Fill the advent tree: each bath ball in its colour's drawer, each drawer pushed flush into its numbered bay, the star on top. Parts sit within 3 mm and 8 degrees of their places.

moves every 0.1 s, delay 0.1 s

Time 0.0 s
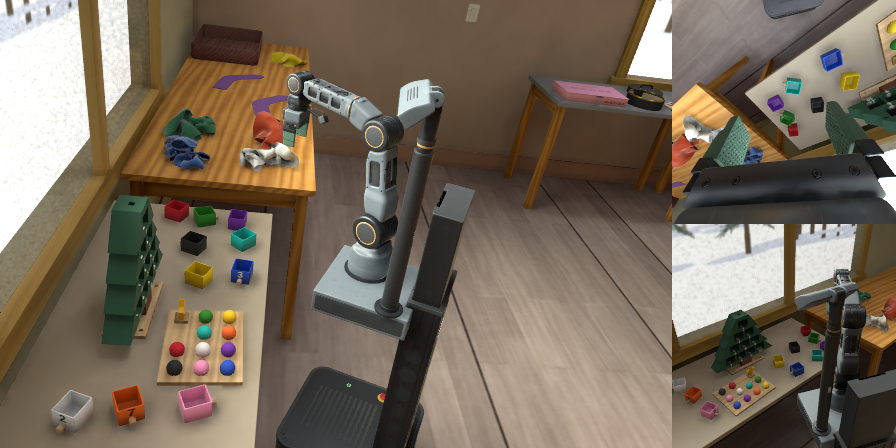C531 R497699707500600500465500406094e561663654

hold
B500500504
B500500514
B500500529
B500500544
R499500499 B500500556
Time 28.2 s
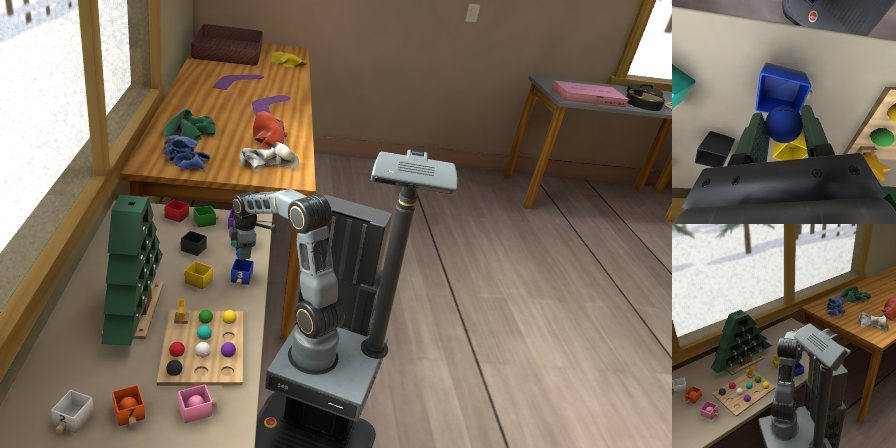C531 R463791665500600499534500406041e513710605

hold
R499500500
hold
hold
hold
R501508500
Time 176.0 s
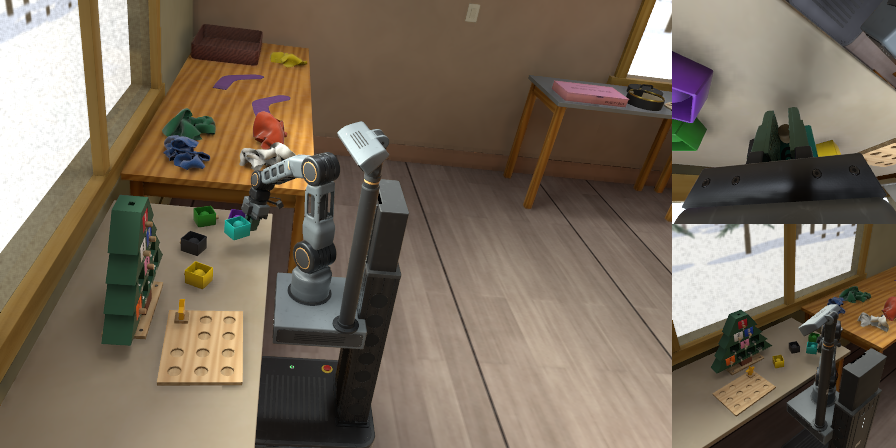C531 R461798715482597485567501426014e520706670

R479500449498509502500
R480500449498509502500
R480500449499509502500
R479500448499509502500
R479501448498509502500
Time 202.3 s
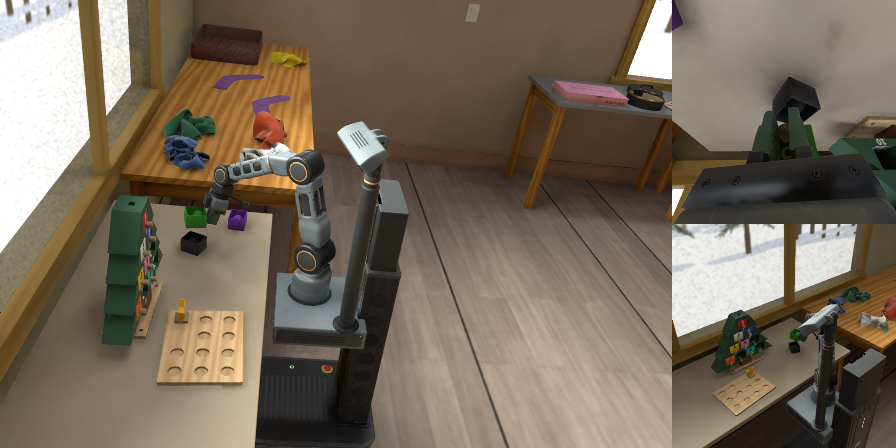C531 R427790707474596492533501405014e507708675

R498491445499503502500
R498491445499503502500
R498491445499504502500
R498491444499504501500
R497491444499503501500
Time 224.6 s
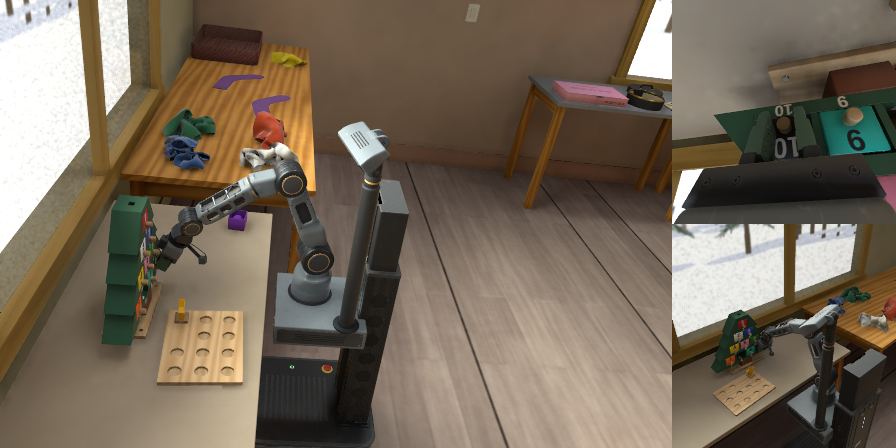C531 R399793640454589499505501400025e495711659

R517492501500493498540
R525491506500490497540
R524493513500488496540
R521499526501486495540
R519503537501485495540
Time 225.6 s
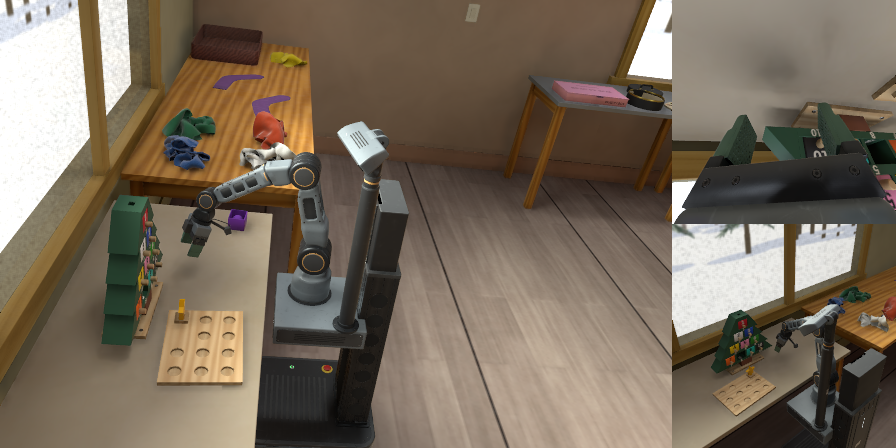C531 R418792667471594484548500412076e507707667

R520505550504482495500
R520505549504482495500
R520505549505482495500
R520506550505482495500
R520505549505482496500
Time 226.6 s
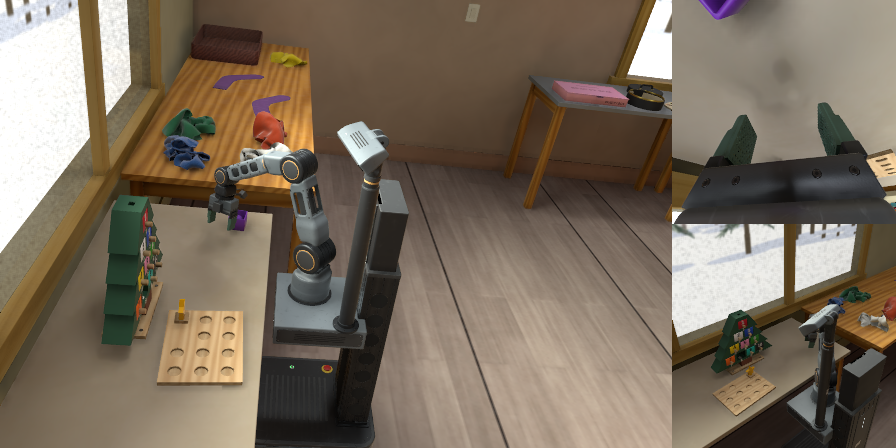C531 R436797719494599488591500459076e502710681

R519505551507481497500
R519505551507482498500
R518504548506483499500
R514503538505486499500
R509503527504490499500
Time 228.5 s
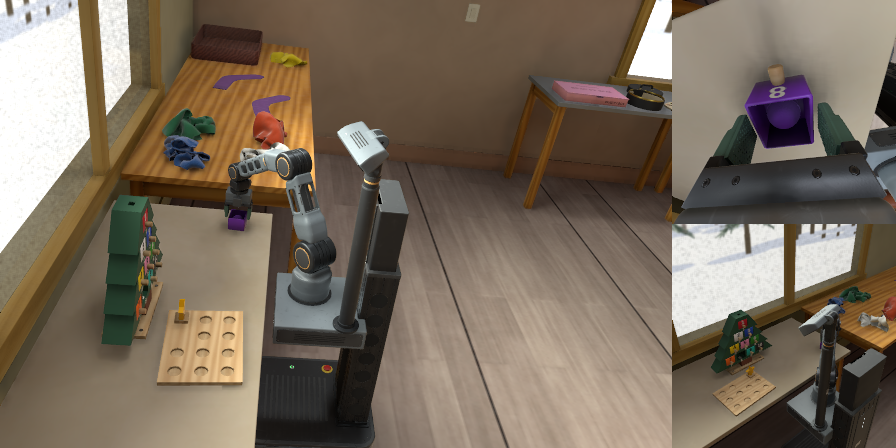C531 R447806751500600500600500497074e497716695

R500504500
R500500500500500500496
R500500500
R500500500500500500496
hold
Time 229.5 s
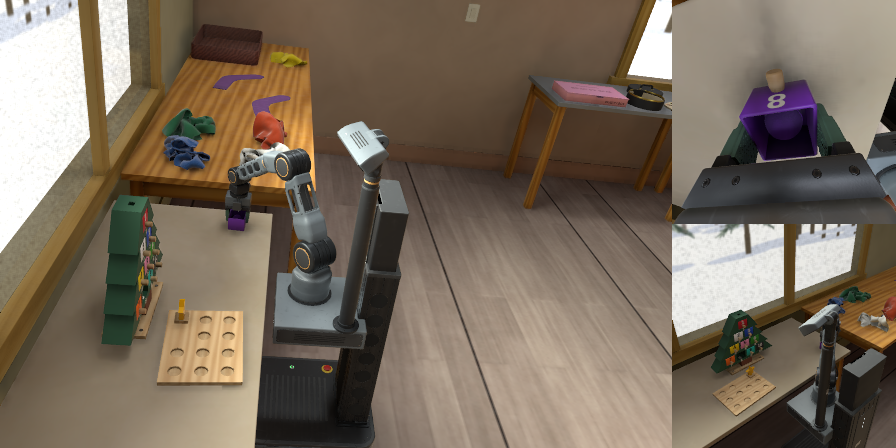C531 R447809749500600500600500500065e496717695

R492500479500487501500
R492500481499488501500
R494502486499491500500
R496503491500494500511
R498503496500497500500
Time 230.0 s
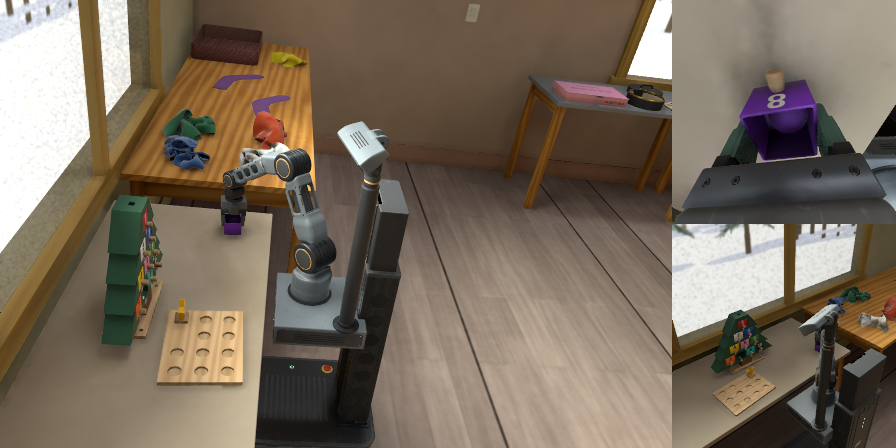C531 R443809740500600500598500520065e496715691

hold
R500501500
hold
hold
hold
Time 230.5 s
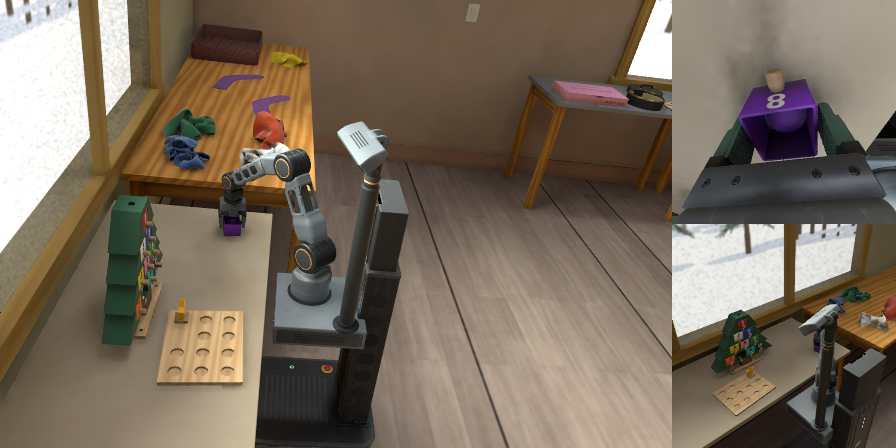C531 R443810739500600500597500522076e496715691

hold
R500489500498500500500
R500477501496500499496
R499465507494500498500
R497461515491500498500
R494468528490500498496
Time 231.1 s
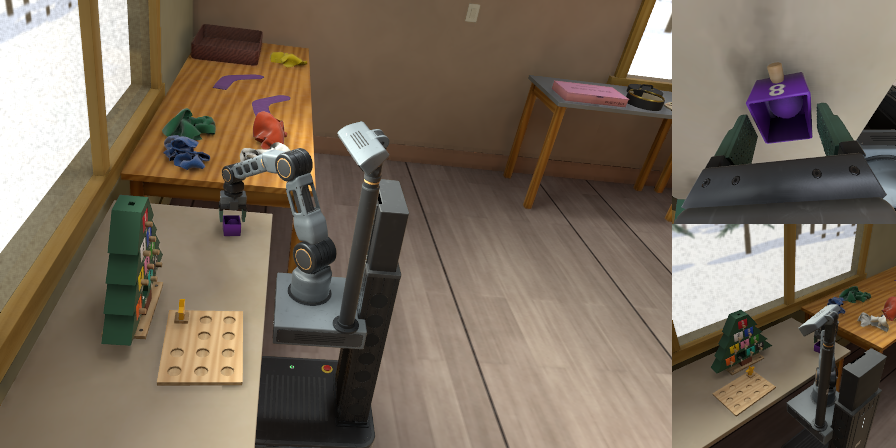C531 R443801740501600495597500522072e497714691

R493481537490500498500
R493493535492500498496
R495499525495500499500
R498500514498500500496
R499500506
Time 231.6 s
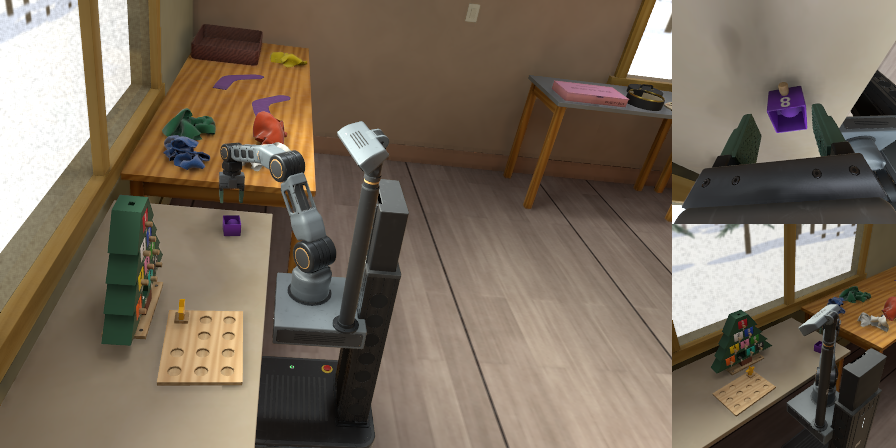C531 R439791755504598480597500522064e491723703

R500500502500500500496
hold
R500500501500500500496
R500500500
R500500500500500500496
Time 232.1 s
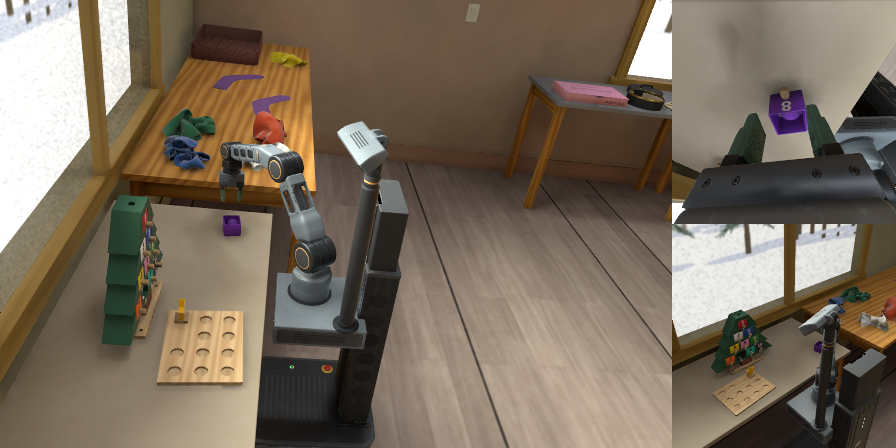C531 R439791756504598480597500522052e490724704

hold
R500500500500500500496
hold
R500500500500500500496
hold
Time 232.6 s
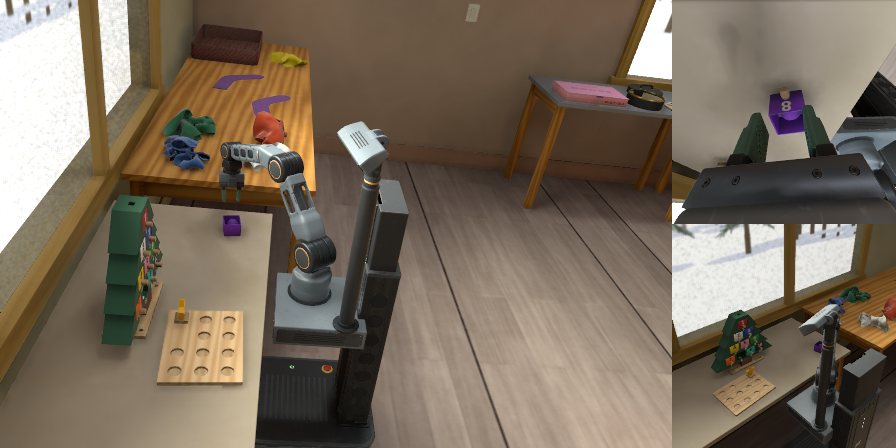C531 R439792756504598480597500522044e490724704

R500500500500500500496
hold
R500500500500500500489
R500506499
R500516497
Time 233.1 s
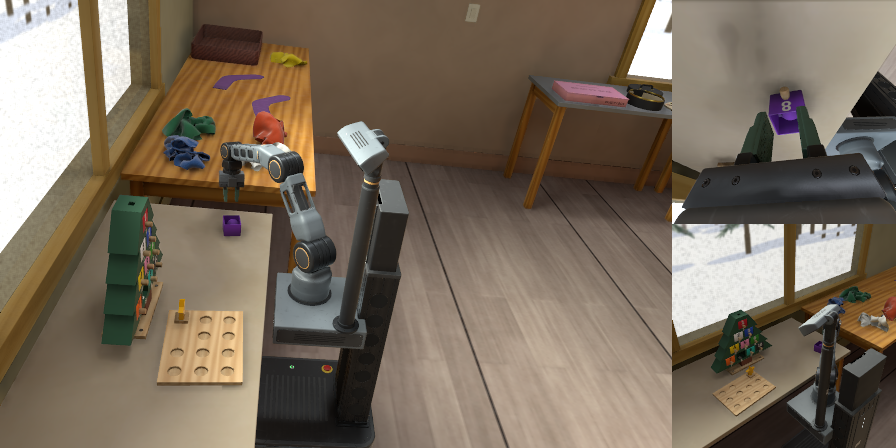C531 R439792756504598480597500522027e490724704

R501529495
R502539493
R502539493
R501532495
R501524496
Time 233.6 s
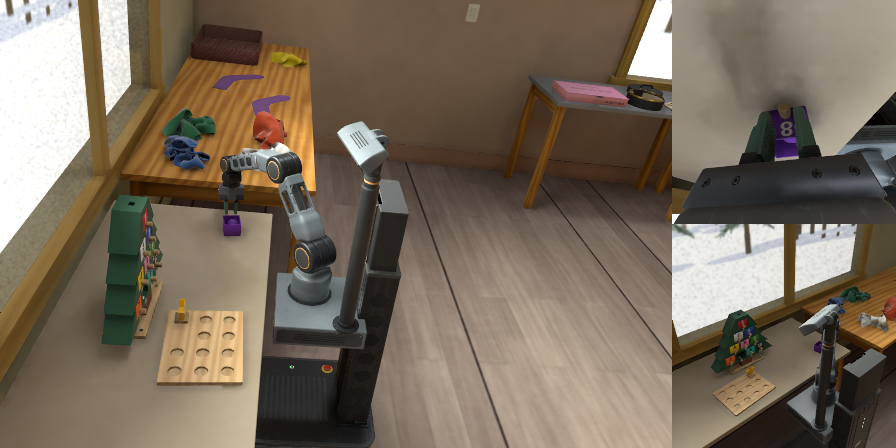C531 R440806754504598480597500522025e489726705

R501518497500499499500
R500511498
hold
hold
R500499500500500500475
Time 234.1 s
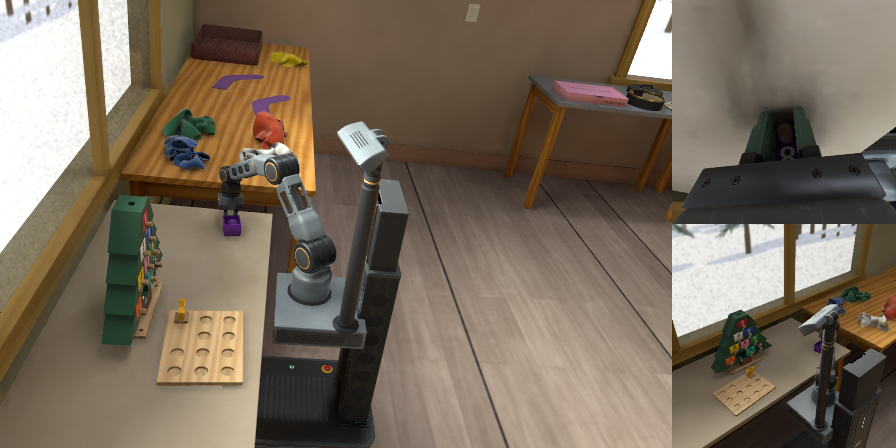C531 R440815753505598480597499523025e487728707

R500500500
hold
hold
hold
hold
R500488500500504500500
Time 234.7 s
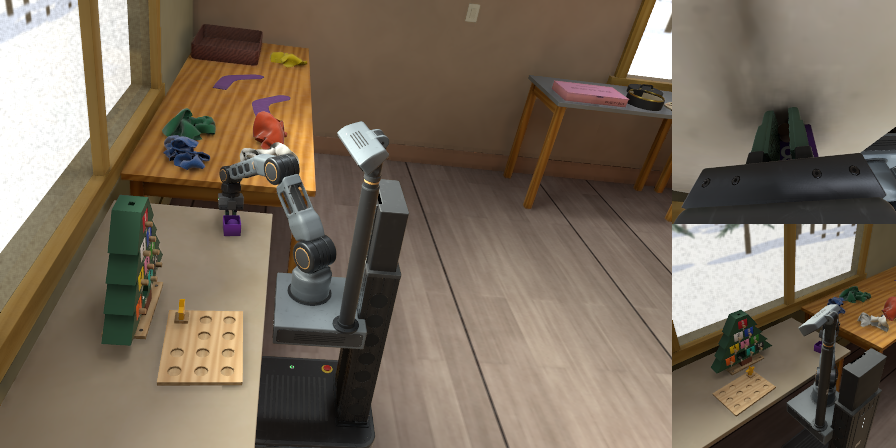C531 R440815753505598480597499523015e487728707

R500474500500508500500
R500458500499512501500
R499449500499515500500
R499445498499517500500
R499448493499518500500
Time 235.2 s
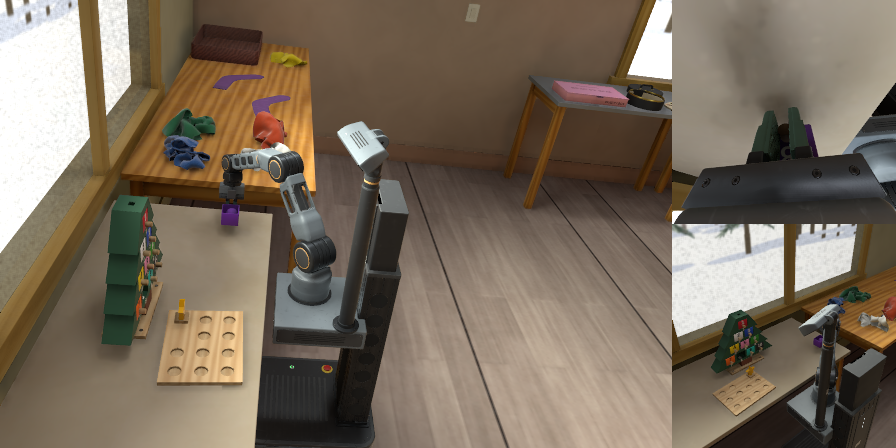C531 R440800753502598479600500508014e491723703

R500461483499518500500
R500475473499519500500
R500490461500520500500
R501501453501520500500
R501508449501519499500
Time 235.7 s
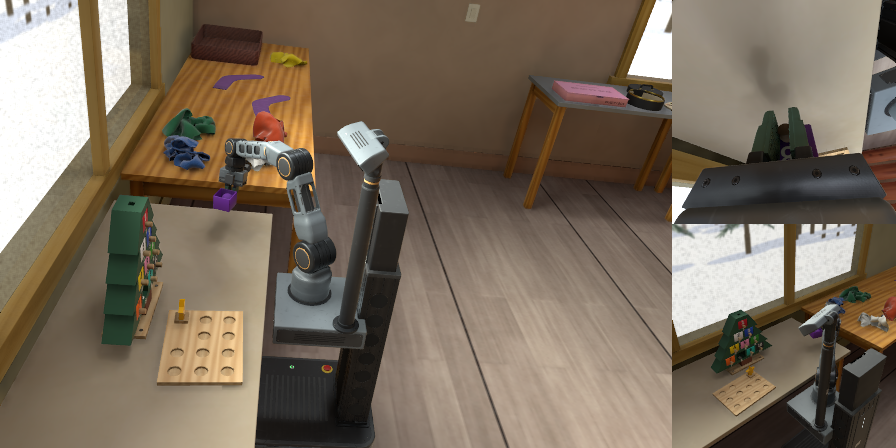C531 R440782742494598479596500474014e499714692

R501510448501519499500
R500510447501519499500
R500509446500519500500
R499508446499520500500
R498508446499520500500
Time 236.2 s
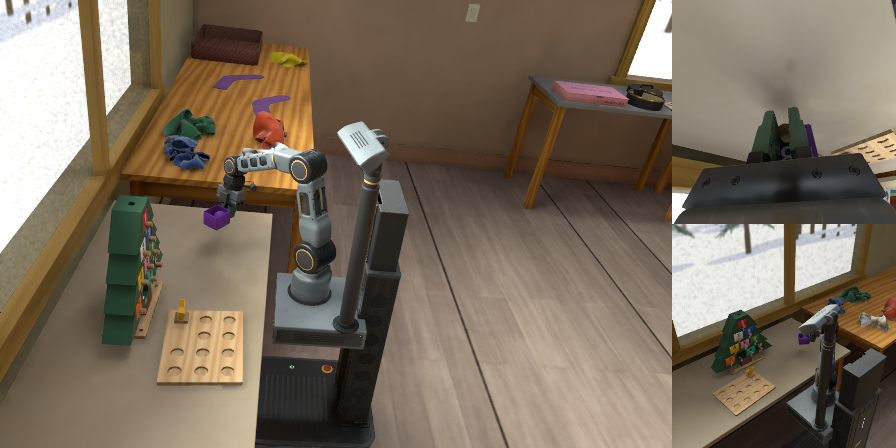C531 R441787715489598484582500442014e510707676

R496506446499519501500
R494504445498519502500
R491502445498518502500
R488500445497518503500
R484497447496517505500
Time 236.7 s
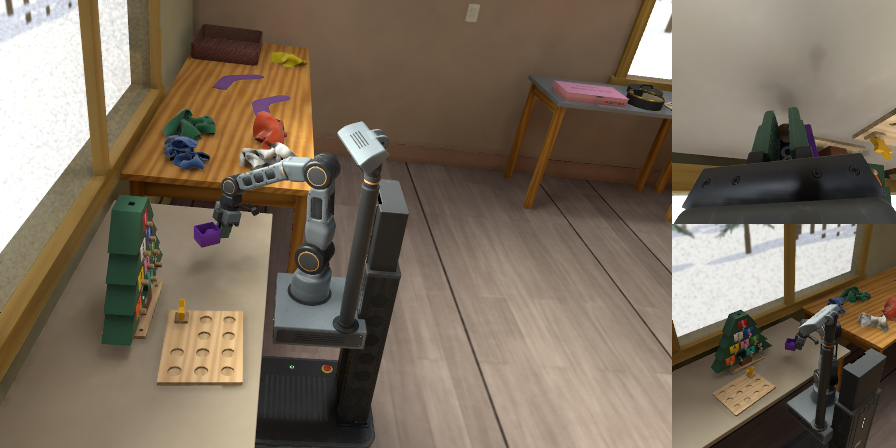C531 R440790686482598488557501418014e521706667

R480493448496515507500
R475489450496513509500
R472486451496512511500
R474487450496511510500
R478492448497511509500
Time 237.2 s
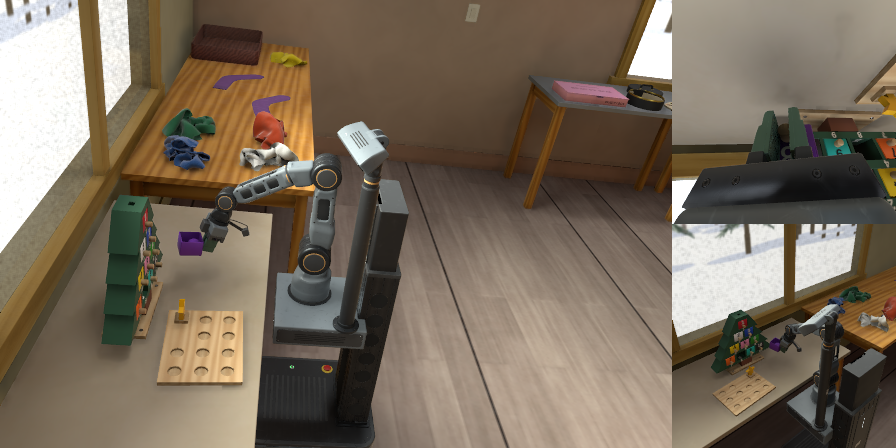C531 R430787659467594489533500406014e524706666

R484499447498511506500
R490505446499511504500
R497511446499510501500
R502516446499509498500
R505519447500508496500
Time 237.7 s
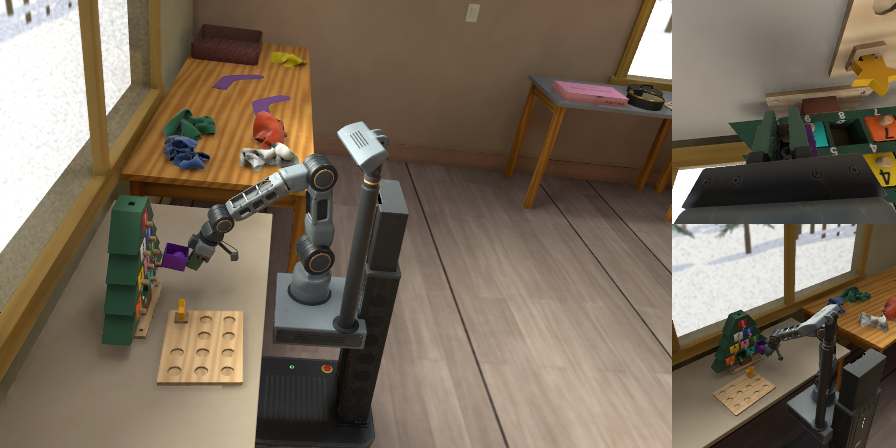C531 R425787632457590494513500401014e517706664

R504521449500506496500
R499519455500500496500
R494516463500495496500
R491510476500492497500
R491504490500492498500
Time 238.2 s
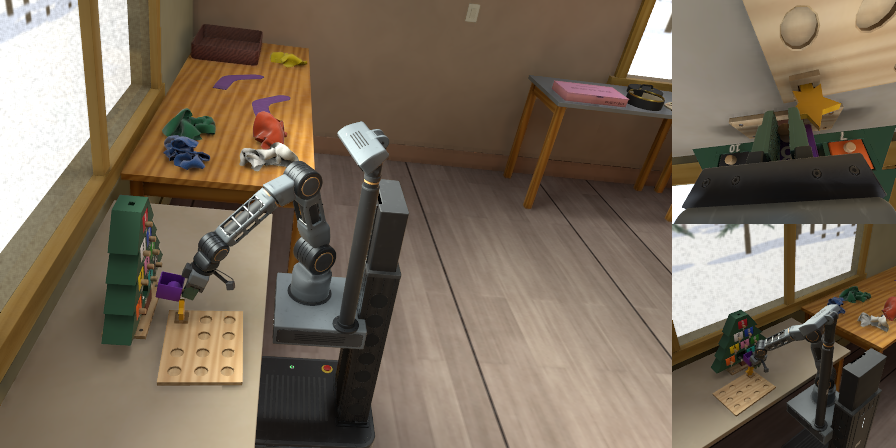C531 R427797608463593497508500400014e504709652

R493500498499494499500
R496500499
hold
hold
hold
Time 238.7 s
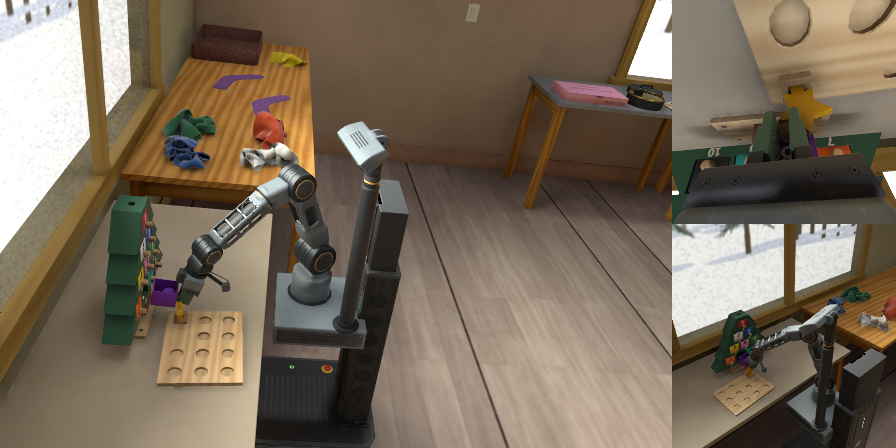C531 R424798605465594494516499401014e501711651

hold
hold
R495499499501499501500
R490499499501499502500
R489499499
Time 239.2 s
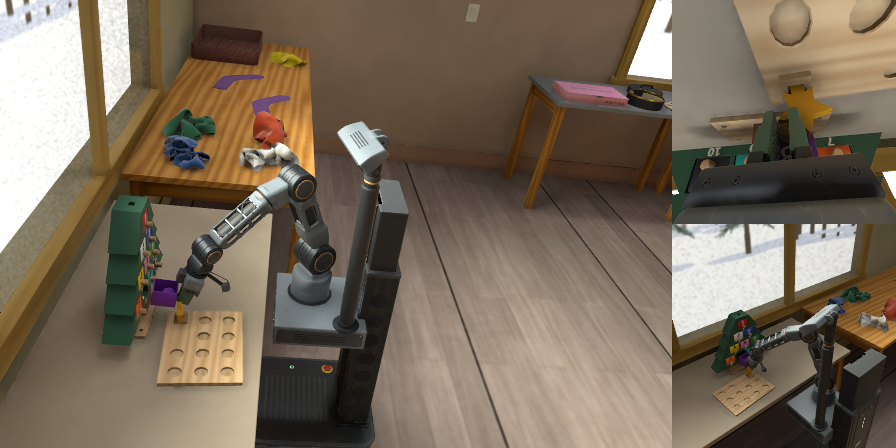C531 R423798605465594494517500401014e501711650

R492500500
R494502501
R495504503
R494504503
R493503501
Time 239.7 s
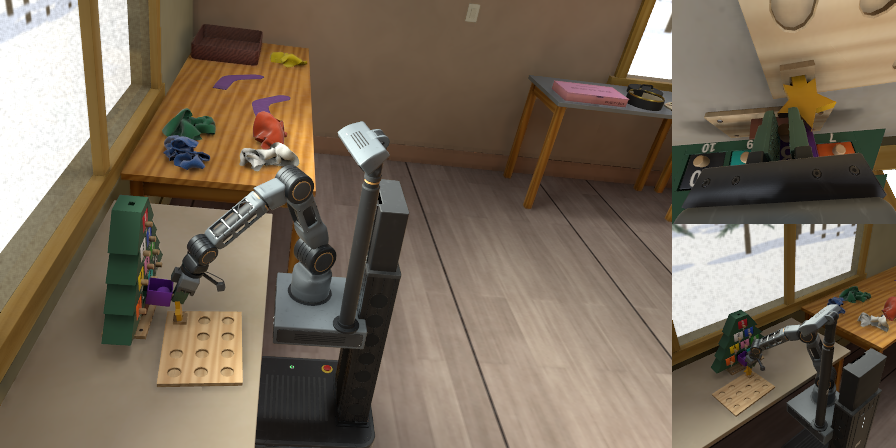C531 R420798605464593493517500402014e499711650

R492501498501502498500
R492500497501503497500
R492499497501502498500
hold
R493500499500500501500
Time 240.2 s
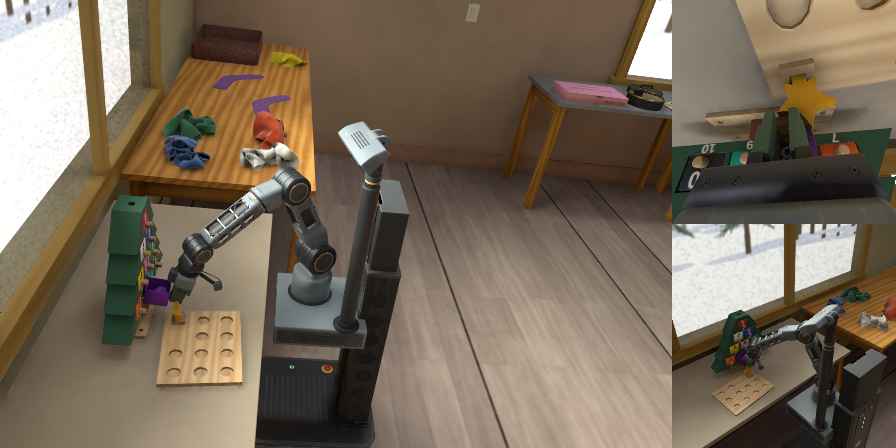C531 R418797604468595495514500401015e497713648

hold
R494500500
R500500500
R506500500
R512500500501500500500
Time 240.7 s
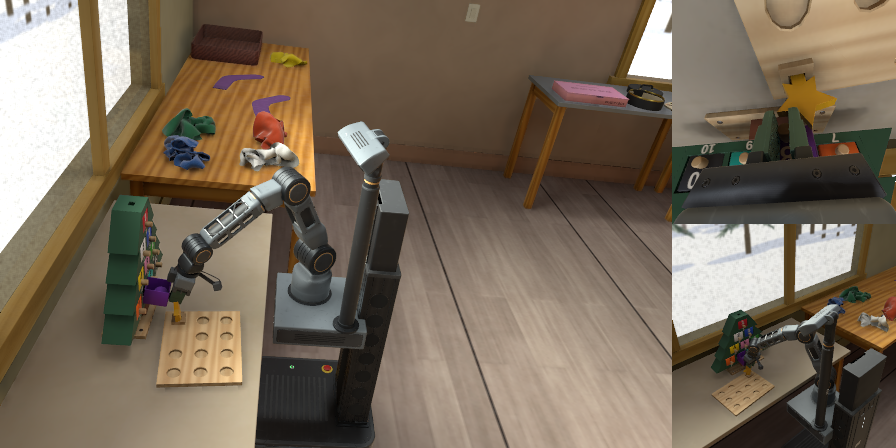C531 R418797604468594495514500401014e497713648

R514500500
R509500500
hold
R501500500
hold
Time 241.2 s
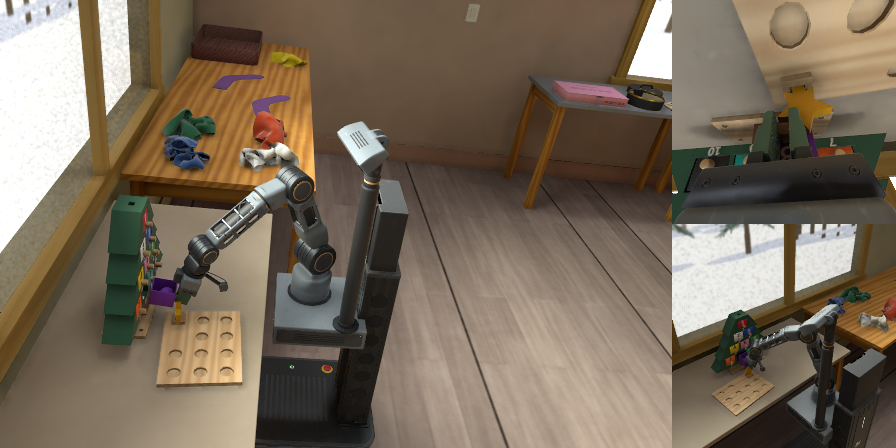C531 R423798604468595496514501401014e500711650

hold
hold
hold
R510498501499500503500
R518496501499500505500
R514488503500503504500
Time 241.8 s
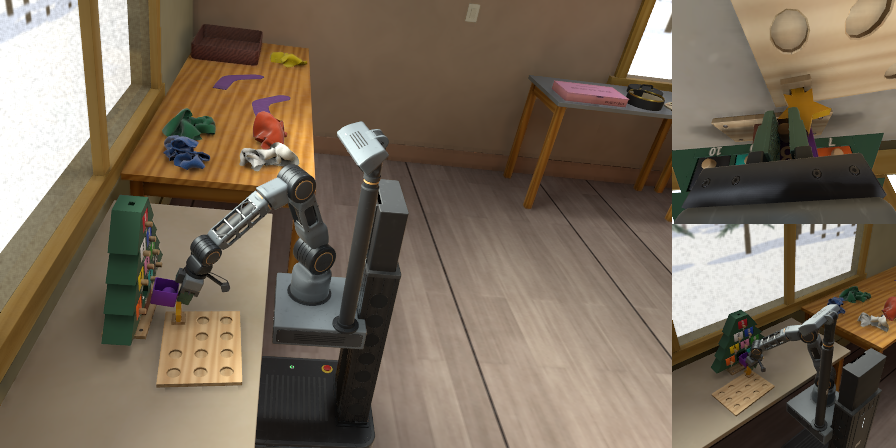C531 R425797605466594495514500401014e501711650

R502481506500505501500
R493474515500506498500
R492473524500505496500
R499490530500499494500
R510512533500494492500
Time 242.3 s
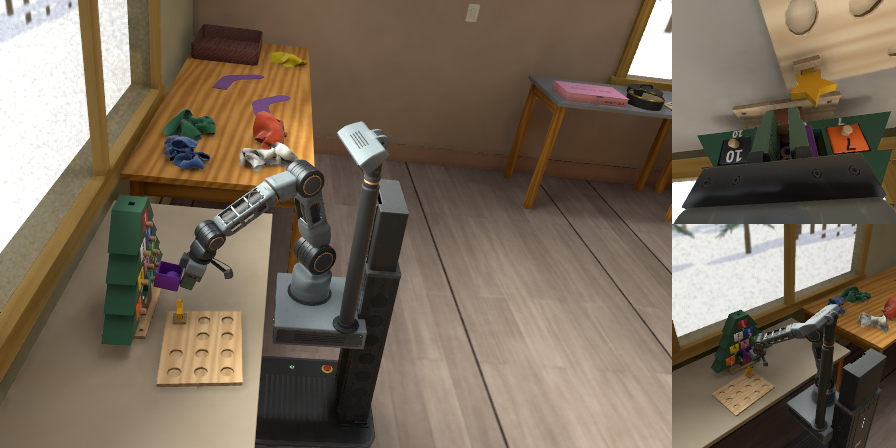C531 R425787612467594498507500400014e507708655

R519530529501496493500
R525539522501500494500
R527542514501503495500
R526540510500505496500
R518532505500504498500
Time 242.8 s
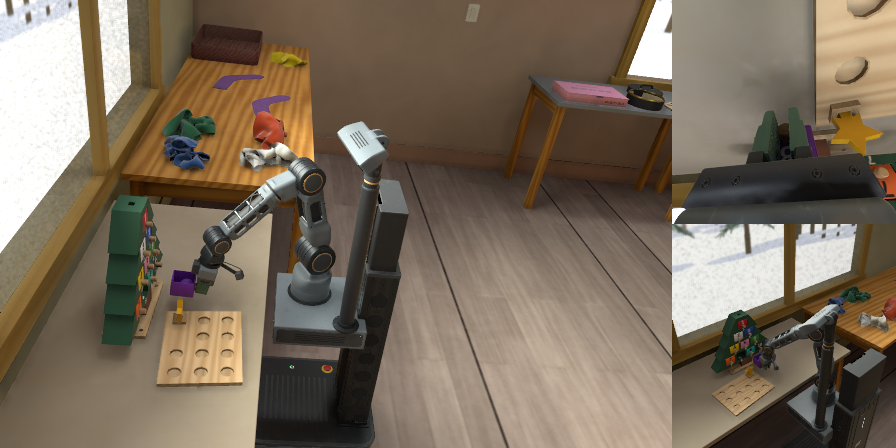C531 R436804624478598498509500400014e508708658

R510523502500503499500
R504516500
R501513500500500500511
R500508500500500500500
hold
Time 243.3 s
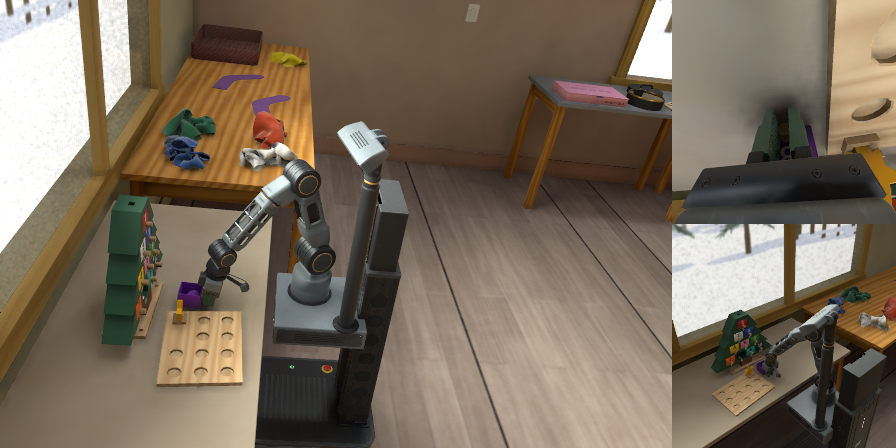C531 R440815625479598499506500400014e505709656

R500500500
hold
hold
hold
hold
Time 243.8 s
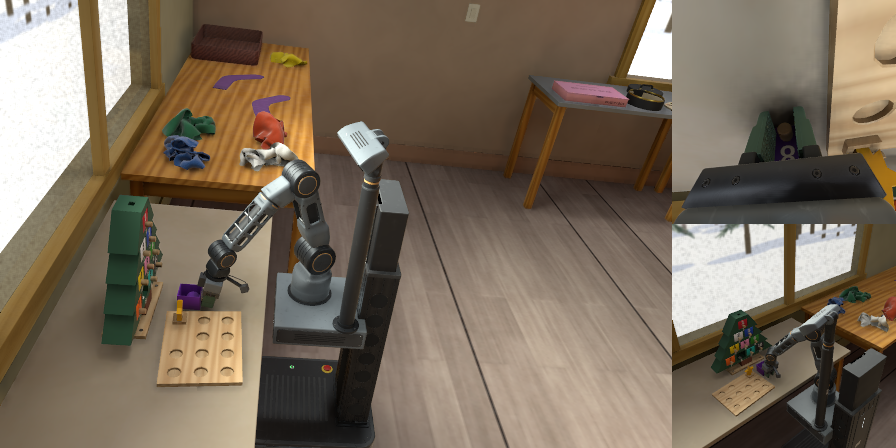C531 R440815625479598499505500400025e504709656

R500490500
R500478500
R500465500
R502458500
R506457500
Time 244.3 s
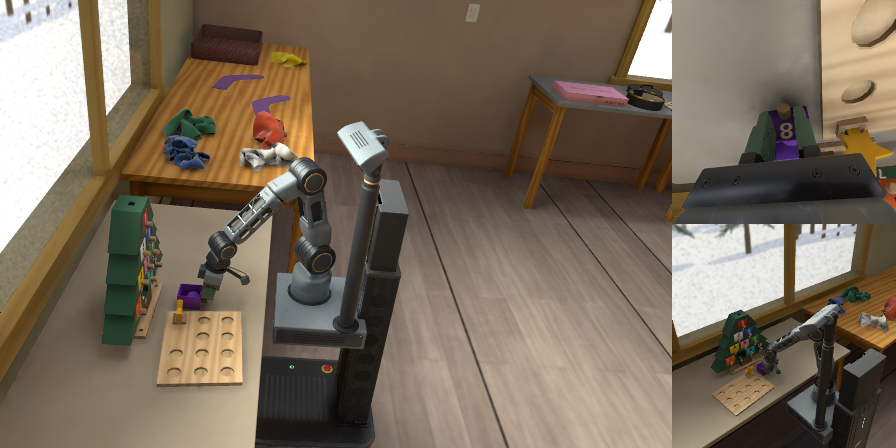C531 R440804625479598499505500400025e509708658

R511462500
R518477500
R522491501
R515499501
R502500500
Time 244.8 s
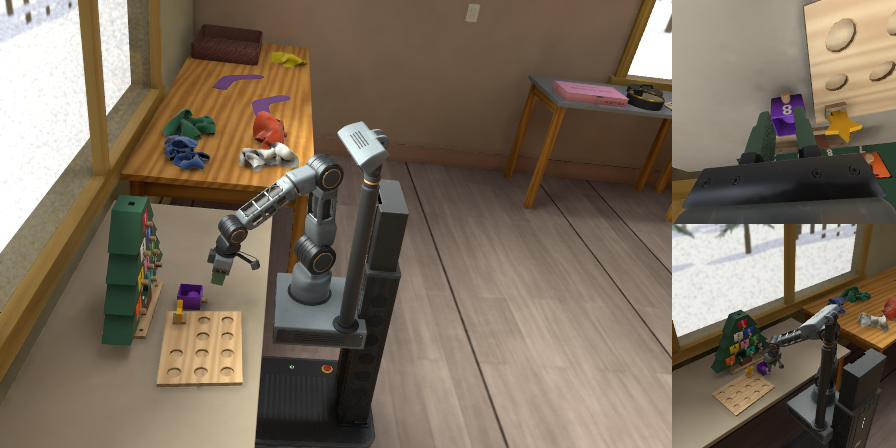C531 R448791626479598499505500400025e522706666

R490501500
R485501500
R489500500
R495500499
R498500500
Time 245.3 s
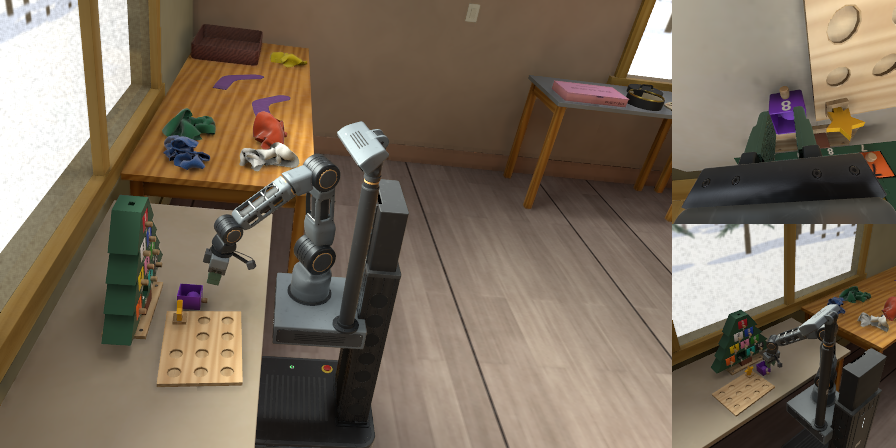C531 R444792625479598499505500400025e520706664

hold
hold
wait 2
R499510500
R497521500
R495535500500501500500
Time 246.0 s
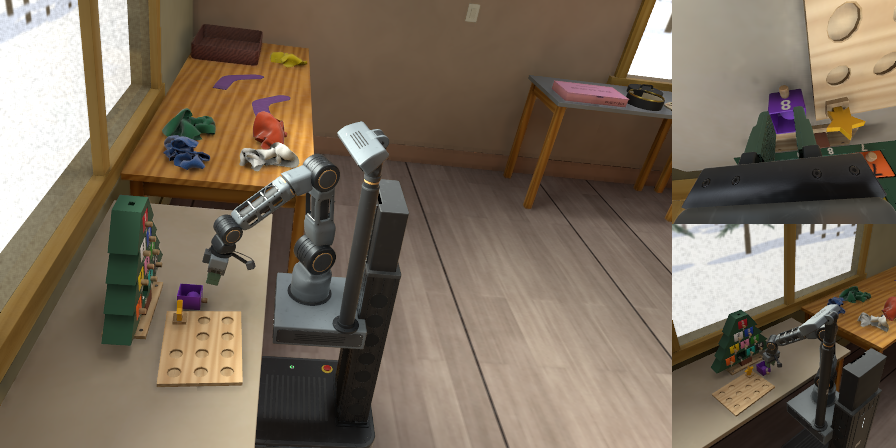C531 R443793625479598499505500400025e519706664

R494541500
R495538500
R496530500
R498520500
R498515500
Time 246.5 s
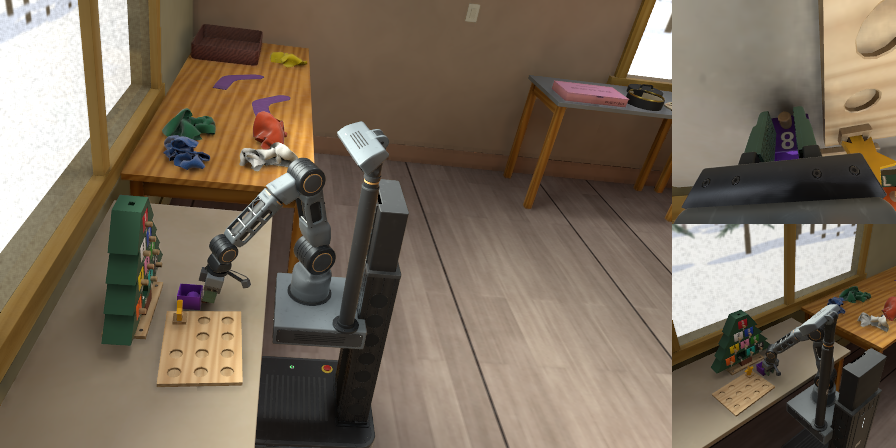C531 R440811625479598499504500400025e507708657

R499508500
hold
hold
R500500500500501500474
hold
